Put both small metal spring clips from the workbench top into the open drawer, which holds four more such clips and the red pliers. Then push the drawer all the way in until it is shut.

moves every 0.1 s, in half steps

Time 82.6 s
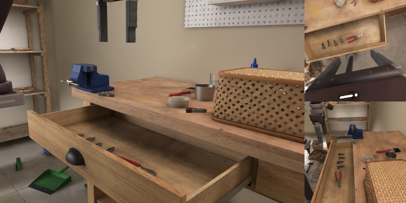C514 R475502422500600500570500429110e415419415

R500500500500500500495
R498506516502490500500
R496516541508476501489
R494526559512466503500
R493528565512464503484
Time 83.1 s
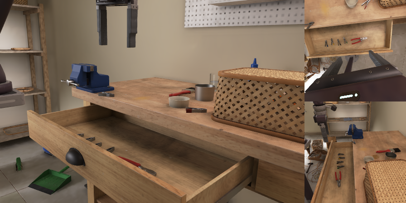C514 R474505430498600505581504442094e417420416

R493526567512464501500
R493526567512462501494
R492526563512462503500
R491526565514462503495
R493526565514464503500
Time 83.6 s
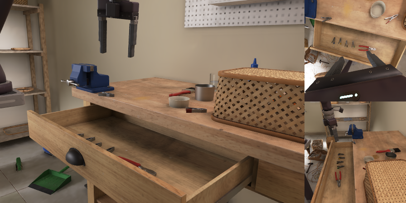C514 R472512447493599514595510472083e422422419

R493526565512464501494
R493526565512462501500
R491526565514462503495
R490526563514464503500
R490526563514464503494
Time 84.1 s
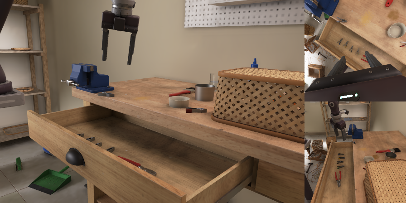C514 R470519463486597521599513505066e429426423

R492526563512464501500
R492526563512462501495
R490524563512464501500
R490526563514464503494
R490526563514464503500
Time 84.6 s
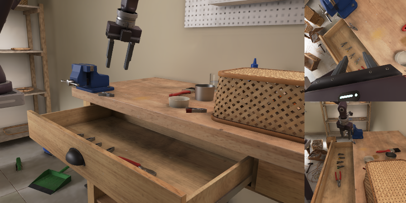C514 R468525479476594525592513538055e438433429

R492526563514462503495
R490526563512462501500
R490526561512464501495
R490526563514464501500
R492526563514464503494
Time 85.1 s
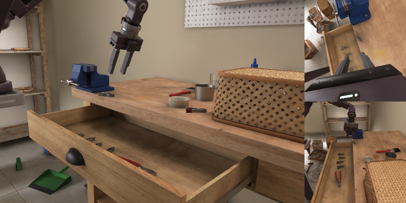C514 R465532495466591525574509567039e447443437

R491528565512464503500
R487534570512464503495
R487536566512464501500
R486536556514464501500
R485536546512470501500
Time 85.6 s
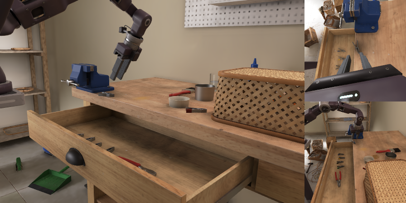C514 R462540510457587522549502587034e453460449

R484536536508480501500
R487530526504490500500
R489522515502496500497
R495512507502500500497
R498504502502500500497
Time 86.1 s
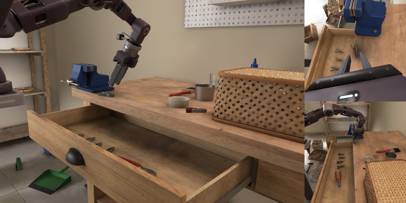C514 R459546515455587521542500591034e454467454

R500500500
hold
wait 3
R488520503
R477540508
R471550513500502500500
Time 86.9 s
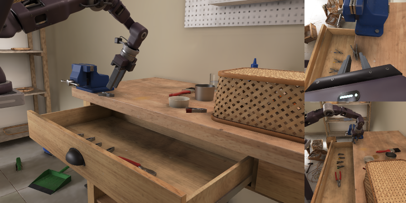C514 R456551516455586522542500591031e454467455

R475544513
R481536508
R486524505
R494512503
hold
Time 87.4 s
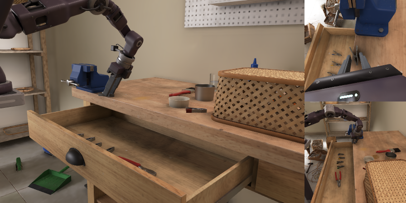C514 R452558518455586522543500590031e453470457

hold
hold
R500500500500500500469
hold
hold
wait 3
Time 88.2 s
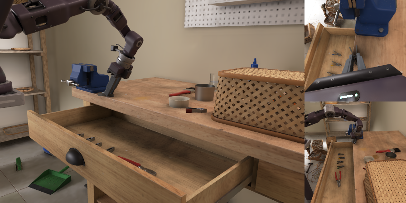C514 R452558517455586522543500590014e453470457

R498492500
R498478498
R493464495
R489454489
R487460487
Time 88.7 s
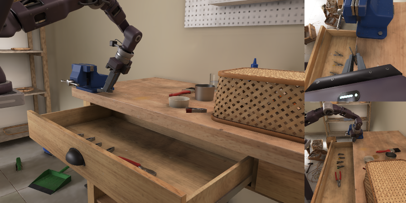C514 R451552516455587522543499590014e452465455

R493478493
R498494498
hold
hold
R501500470500514500500
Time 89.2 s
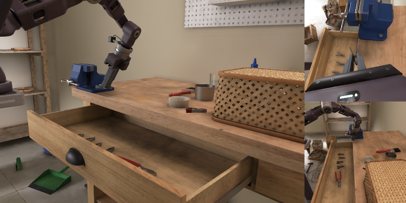C514 R450549515455586522543500590014e451462454

R500498440500528500500
R502500423500536500500
R504504423498538500500
R509512429498538502500
R511518434498538502500
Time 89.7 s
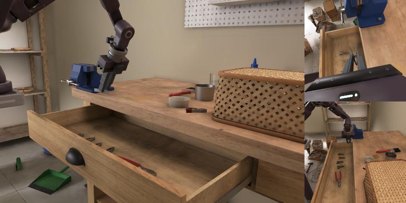C514 R452550497464586536570499571014e451449439

R516528442498536500500
R521536448498536500500
R527546453498536500500
R530552461500538500500
R533560466500538500500
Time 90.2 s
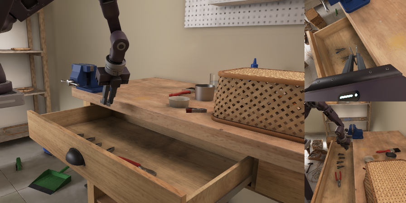C514 R458561486477586545589500545014e456449430

R537566468498538500500
R539568470498536500500
R539568470500538498500
R539568470500538498500
R539570470498538498500
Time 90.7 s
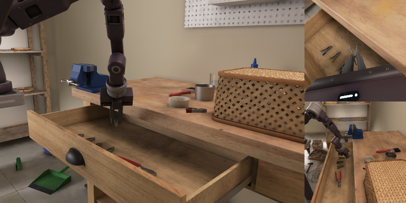C514 R467578478493586550599500514014e466462423

R539570472498538500500
R538568474500536500500
R530564483500526500500
R521556492500516498500
R512544499
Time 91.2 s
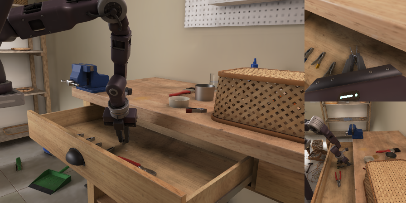C514 R475594474504586550600500491014e473478417

R508528501
R504514502
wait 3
R500500500500500500518
hold
hold
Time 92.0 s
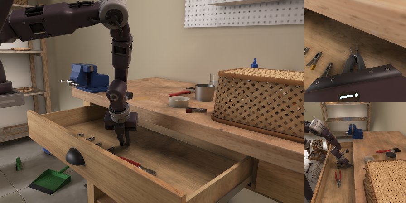C514 R476597474505586550600500491014e474482417

hold
hold
hold
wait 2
R497468494500502500500
R497438486500506502500
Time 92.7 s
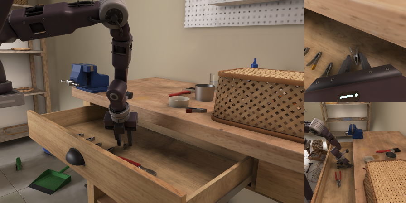C514 R476597474505586550600500491032e474480417

R504418481498520502500
R512418481498532502500
R518416480498540502500e466420485
R522418480498540502500
R522418478498540502500
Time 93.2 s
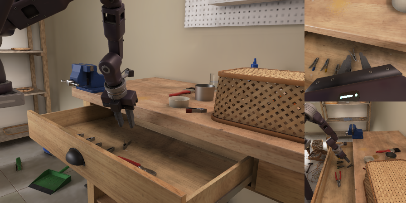C514 R478577469515587547595501469032e466460413

R522420478498540502500
R526420477498542502500
R528424481498542504500
R534434482498542504500
R543442486498540502500
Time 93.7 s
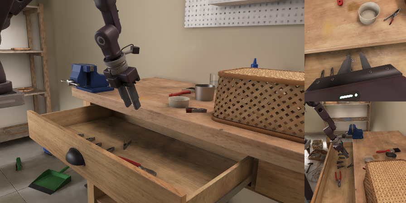C514 R485556463529589536576502435032e449440422

R551450487500540500500
R557456490500540500500
R567468491498542502500
R576476492496542502500
R582486494496542500500
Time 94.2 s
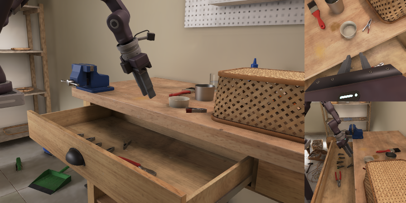C514 R500546461537590524549503413032e436438444

R586492495496542500500
R590498497498542500500
R592498497498542500500
R590498497498540498500
R588498495498540498500
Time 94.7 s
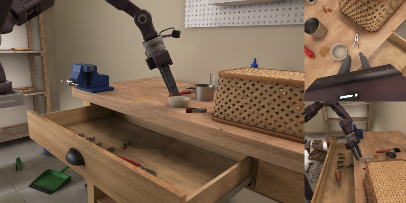C514 R522544461542591508515502401032e440455460

R582504496498536500500
R572508495498530500500
R550512495498520500500
R530512497500512498500
hold
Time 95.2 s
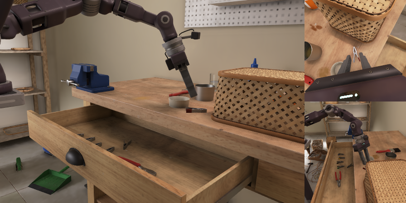C514 R537545460541591497493500400032e449471462

R506504499
hold
hold
hold
R510520501
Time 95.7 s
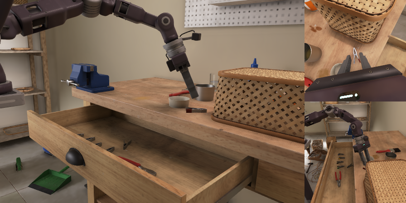C514 R537546460542591497492500400032e449471462

R520542502
R524552500
R522548500
R516536500
R512526499
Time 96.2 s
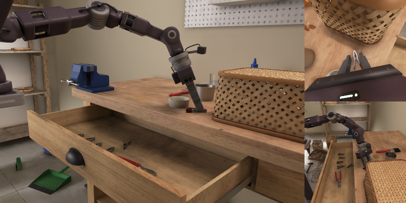C514 R542557460542591497492500400032e454481461

hold
R504504500
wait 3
R500500500500500500468
hold
hold
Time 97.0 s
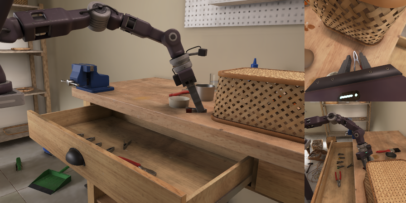C514 R543558460542591497492500400032e455482460

hold
hold
hold
R498492498
R498478496
R493462495
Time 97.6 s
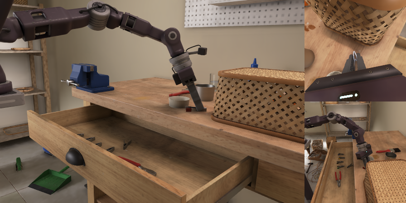C514 R543556460542591497492500400014e455481460

R489454489
R487460487
hold
R498494498
hold
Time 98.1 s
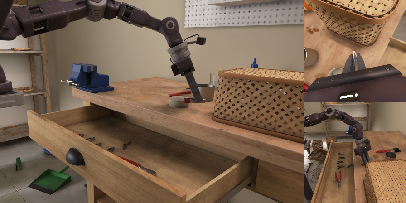C514 R541549458542591497492500400014e453474460

hold
R470496481500490500500e481466506
R438494462500478500500
R412490449500470500500
R402494446500468502500
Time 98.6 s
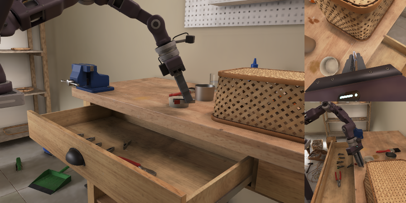C514 R531548452543590503505500400014e447462459

R400504448500466502500
R405518455498462504500
R419540470498460504500
R434564487500460502500
R450588503500462502500
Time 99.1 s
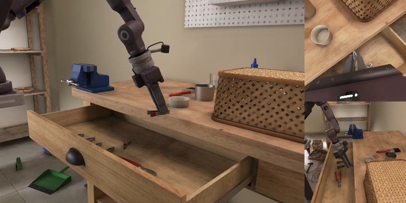C514 R509557443539590517539500408014e448445438

R465602516500462502500
R472610523500464502500
R477610527502464500500
R481602528502468500500
R485596526502470500500e553600446
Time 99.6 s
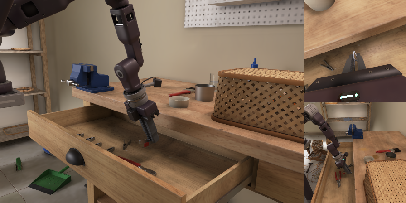C514 R503581448533591526563500422014e468463416

R492584521500478500500e539588470
R497568514500488500500e527572485
R501550510e516550498
R503534506500498500500e510534501
R504516504e504516502
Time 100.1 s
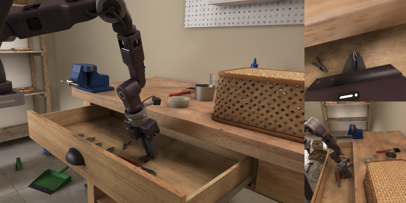C514 R502598451530591530571500429014e474479412

Re502506500
hold
hold
R500502500500500500518
hold
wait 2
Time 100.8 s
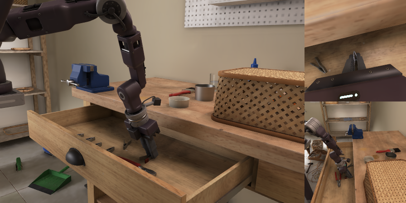C514 R502598451530591530571500429020e474480412

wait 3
R500500500
hold
hold
R489470491
R476440480498500502494
R456426464491500509500
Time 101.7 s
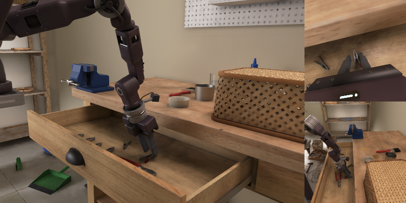C514 R500592450529591530571500429032e473474410

R439430454484500516489
R428430447480500520500
R424430443480500522495
R421438440478502522500
R415448434478502522494
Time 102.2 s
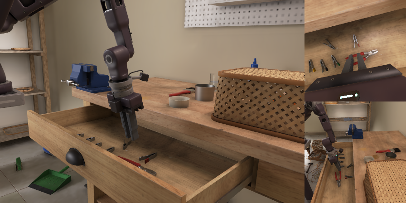C514 R483575437515598516571500429016e457451430

R410460431478500522500
R408472427478500522500
R406484423476500523500
R406496423476500523490
R408510425478500522500
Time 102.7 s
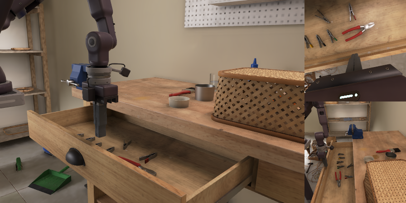C514 R463568421500600500571500429000e448445438

R417526432480500522500
R445552455486500516500
R476572480
R500564502
R513542513
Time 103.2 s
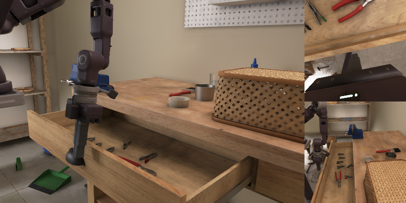C514 R450581410487598488571500429000e458457437

R513518513
hold
hold
hold
R507500507
R513500513
